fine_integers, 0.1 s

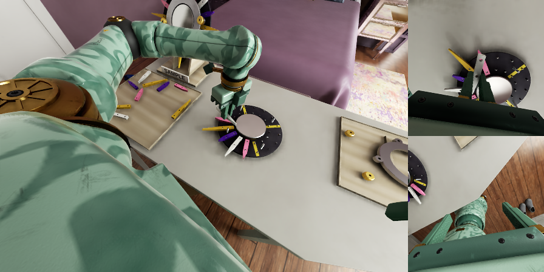R 383 -155 256, 0 0 -100, 0 -100 0, 110. L 473 248 79, -1 0 -100, 99 -10 -1, 13. Base. Head 48 57. Camera 192 52 455, 36 40 -84, 74 -67 0
38336,-15486,25601,31395,9,-16,11000,47262,24754,7912,-23297,-20977,33,1322,0,0,0,8354,9958

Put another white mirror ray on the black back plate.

38340,-15499,25582,31409,8,-19,11000,49867,18944,7952,-22611,-21835,31,22,-5,-5,-1,8348,9957
